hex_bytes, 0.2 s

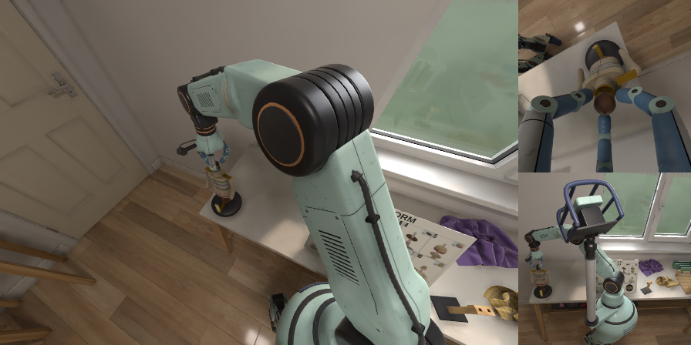R -158 487 421, -1 100 -1, -14 1 99, 34, tips 0 -25 147, 22 13 147, -22 13 146. Base. Camera 790, 0 79 61, 100 0 0

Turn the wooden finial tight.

8037FD7FC7EB80F2EEC21800800800800800800800800800800800800
